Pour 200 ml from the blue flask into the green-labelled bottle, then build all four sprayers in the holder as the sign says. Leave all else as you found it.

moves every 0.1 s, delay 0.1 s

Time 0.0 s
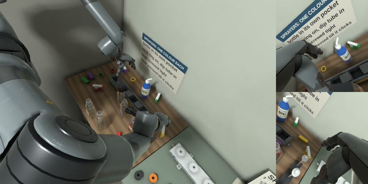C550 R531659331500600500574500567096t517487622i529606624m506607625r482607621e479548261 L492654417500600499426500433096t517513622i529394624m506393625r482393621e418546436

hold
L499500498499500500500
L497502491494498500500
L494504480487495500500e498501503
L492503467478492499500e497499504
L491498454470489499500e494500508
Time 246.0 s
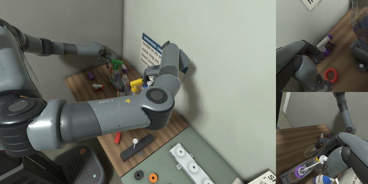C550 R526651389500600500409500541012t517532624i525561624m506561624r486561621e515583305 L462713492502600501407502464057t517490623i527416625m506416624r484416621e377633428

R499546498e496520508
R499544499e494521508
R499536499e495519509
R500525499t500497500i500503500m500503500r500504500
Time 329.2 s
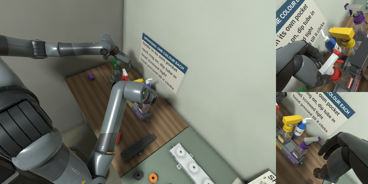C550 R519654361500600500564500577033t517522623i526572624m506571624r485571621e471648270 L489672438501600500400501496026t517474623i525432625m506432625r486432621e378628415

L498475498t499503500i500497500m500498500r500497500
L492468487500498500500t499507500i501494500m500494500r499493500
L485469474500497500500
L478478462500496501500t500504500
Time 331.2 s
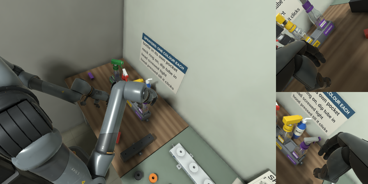C550 R519654361500600500564500577033t517522623i526572624m506571624r485571621e471648270 L459706387499600501405500470039t517481623i526426625m506426625r485425621e348651390

hold
hold
hold
B500500496
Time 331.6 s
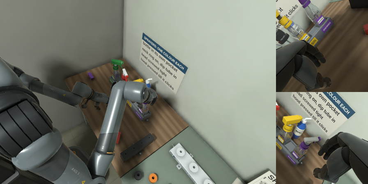C550 R519654361500600500564500577033t517522623i526572624m506571624r485571621e471648270 L460710387500600501405500469039t517481623i526426625m506426625r485425621e348651388

B500500486
B499500470
R501500498 L501500499 B499500455
B499500442
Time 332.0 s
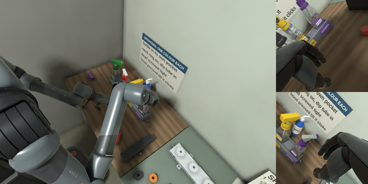C550 R521654356500600500567500575033t517522623i526572624m506571624r485571621e469648266 L462710384500600501404500473039t517481623i526426625m506426625r485425621e351651390

B499500434
R500500499 L500500499 B499500429
B499500426
B499500428
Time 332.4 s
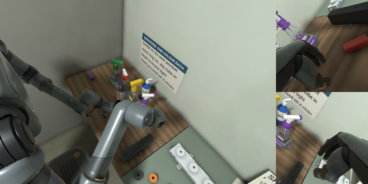C550 R527654329500600500579500561033t517522623i526572624m506571624r485571621e459648251 L475710368500600501400500491039t517481623i526426625m506426625r485425621e366651394

B499500434
B499500443
B499500454
B499500468
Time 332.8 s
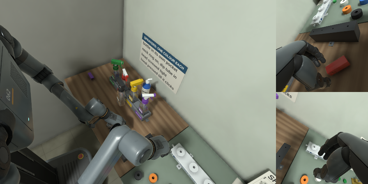C550 R528654300500600500590500544033t517522623i526572624m506571624r485571621e445648237 L484710348500600501401500511039t517481623i526426625m506426625r485425621e383651396

R500500502 B500500483
L500500502
R500500503 L500500502
hold
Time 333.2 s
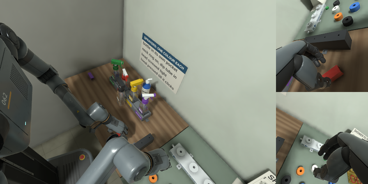C550 R527654291500600501593500538033t517522623i526572624m506571624r485571621e440648234 L486710342500600501402500518039t517481623i526426625m506426625r485425621e389651396

R500499500
hold
hold
hold
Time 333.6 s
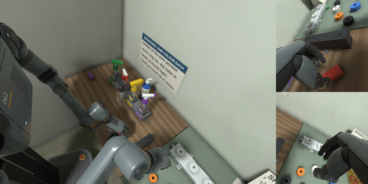C550 R527654292500600500593500538033t517522623i526572624m506571624r485571621e441648234 L486710343500600501402500517039t517481623i526426625m506426625r485425621e388651396

L500506500
L500513500
L499519500499501500500
L500520499t500497500i500503500m500503500r500503500
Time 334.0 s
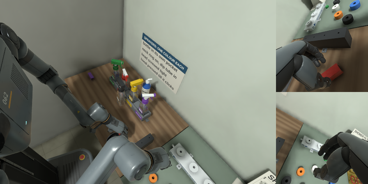C550 R527654292500600500593500538033t517522623i526572624m506571624r485571621e441648234 L486713343500600501402500517039t517481623i526426625m506426625r485425621e388652395

L500519500t501493499i500505499m500502499
L500514500t500498500i500502500m500502500r500502500
L500508500r500501500
Li500499500
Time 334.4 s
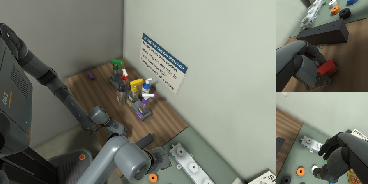C550 R527654292500600500593500538033t517522623i526572624m506571624r485571621e441648234 L486721342500600500402500518031t517477623i526430625m506428624r485428621e388652393

hold
Lt500498500i500504500m500503500r500502500
Lt500495500i500505500m500505500r500505500
Li500505500m500505500
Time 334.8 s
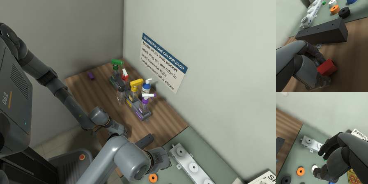C550 R527654292500600500593500538033t517522623i526572624m506571624r485571621e441648234 L486722342500600500402500518032t517478623i526430625m506429625r485429621e389652393

Lt500496500i499505500m500505500r500505500
Lt500496500i500505500m500505500r500505500
Lt500501500i500501500m500505500r500505500
Lt501494498i500504498m500502499r501506500
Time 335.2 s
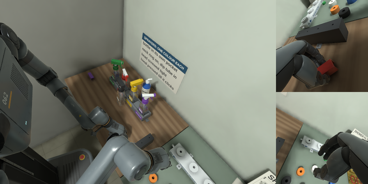C550 R527654292500600500593500538033t517522623i526572624m506571624r485571621e441648234 L486722342500600500402500518022t517474624i525435625m506435625r486435621e389652393

Lt502478493i499512496m500504497
Lt504465486i498519493m500507496r500504499
Lt504463484i498521492m500509496r500506498
hold
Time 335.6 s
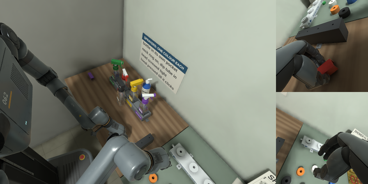C550 R527654292500600500593500538033t517522623i526572624m506571624r485571621e441648234 L486722342500600500402500518019t517472623i525436624m506437624r486438621e389652393

hold
hold
L500487500500499500500
L500473500
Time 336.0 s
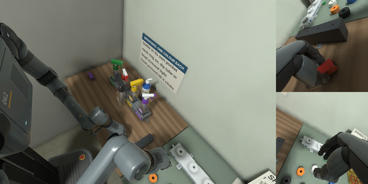C550 R527654292500600500593500538033t517522623i526572624m506571624r485571621e441648234 L486722342500600500402500518018t517471623i525436624m506437624r486438621e389652393

L500460501500497500500
L500450503500495500500e500496510
L500446505500494500500
L501445508500494500500
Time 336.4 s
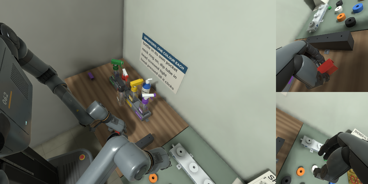C550 R527654292500600500593500538033t517522623i526572624m506571624r485571621e441648234 L486706343500600500401500514018t517471623i525436624m506437624r486438621e387651396

L500445511501494501500
L501446515501494501500
L501448520500494501500
L501451526500494500500e508493512
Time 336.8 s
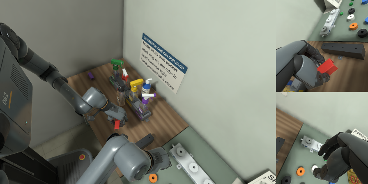C550 R527654292500600500593500538033t517522623i526572624m506571624r485571621e441648234 L486682348500600500400500505018t517471623i525436624m506437624r486438621e389650399

L502456532500494500500e507491515
L502460538500494500500
L502466544501494500500
L502474549501494501500t503465485r501507497
